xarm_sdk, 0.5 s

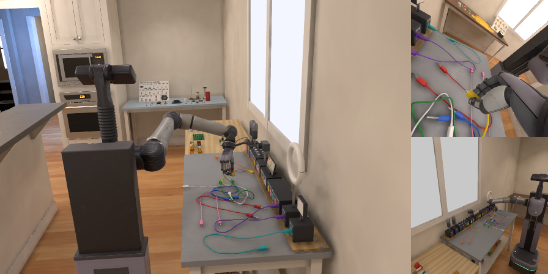R 245 -503 954, -9 -17 -98, -84 55 -2, 8, tips 14 29 104, 17 51 105, 4 49 105, -10 43 102. Base. Camera -1206 -336 1582, 96 -3 -29, -5 -100 -4
arm.set_servo_cartesian([244.7, -503.1, 953.9, -179.0, -10.7, -123.2])
arm.set_gripper_position(83)
arm.move_thumb(14.1, 29.5, 103.9)
arm.move_index(17.3, 50.7, 105.2)
arm.move_middle(3.7, 49.1, 105.0)
arm.move_ring(-10.3, 43.4, 101.9)
base.move(0.0, 0.0, 0.0)

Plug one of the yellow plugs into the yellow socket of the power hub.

arm.set_servo_cartesian([252.0, -520.0, 932.3, -176.9, -10.9, -110.4])
arm.set_gripper_position(0)
arm.move_thumb(16.2, 55.4, 91.8)
arm.move_index(16.7, 34.9, 98.9)
arm.move_middle(3.8, 41.2, 101.3)
arm.move_ring(-9.9, 41.7, 100.8)
